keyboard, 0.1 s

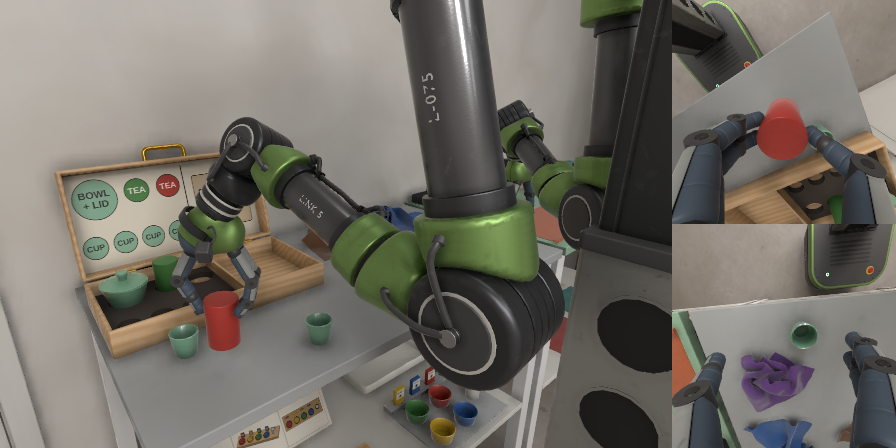R 427 317 974, 0 100 0, -79 0 -62, 126, tips 0 -75 146, 12 74 147, -12 74 147. L -176 313 556, -1 100 1, -100 -1 -4, 43, tips 0 30 145, 12 -29 147, -12 -31 147. Base. Camera 1290, 0 32 95, 100 1 0

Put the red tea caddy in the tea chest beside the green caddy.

L> a7 r2 w18 e2 x15
